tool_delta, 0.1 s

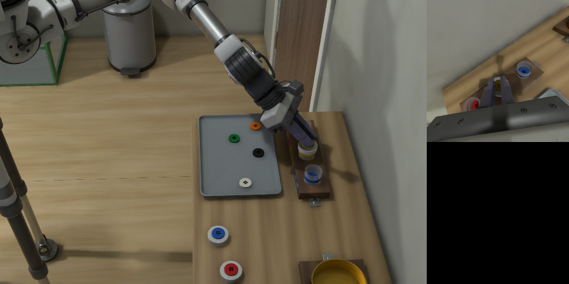R 215 901 890, 67 69 -28, -39 1 -92, 13. Base. Camera 975, 0 72 70, 100 0 0

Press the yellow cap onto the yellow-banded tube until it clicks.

R494500506500500500500 B500500500
